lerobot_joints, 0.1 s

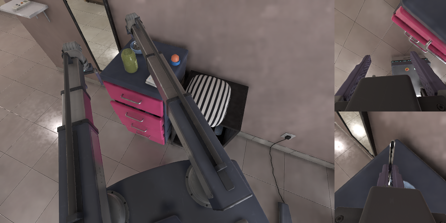R joints -5 225 225 -4 -50 6, 1050 -96 73, 64 0 -77, 0 -100 0, 6. L joints 3 128 156 0 -90 -3, 733 210 18, 0 0 -100, 0 -100 0, 80. Torso joints 715. Camera 27 -20 703, 50 -16 -85, -30 -95 0
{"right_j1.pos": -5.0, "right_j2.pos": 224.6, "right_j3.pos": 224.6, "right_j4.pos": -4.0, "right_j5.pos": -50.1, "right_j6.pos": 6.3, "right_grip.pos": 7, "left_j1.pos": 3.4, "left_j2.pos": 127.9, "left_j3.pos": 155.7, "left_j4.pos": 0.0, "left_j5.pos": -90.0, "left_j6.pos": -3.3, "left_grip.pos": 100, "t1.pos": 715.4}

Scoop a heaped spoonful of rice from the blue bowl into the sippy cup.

{"right_j1.pos": -5.1, "right_j2.pos": 224.3, "right_j3.pos": 224.3, "right_j4.pos": -4.3, "right_j5.pos": -51.7, "right_j6.pos": 7.0, "right_grip.pos": 0, "left_j1.pos": 3.4, "left_j2.pos": 127.8, "left_j3.pos": 155.7, "left_j4.pos": 0.0, "left_j5.pos": -90.0, "left_j6.pos": -3.4, "left_grip.pos": 100, "t1.pos": 715.4}
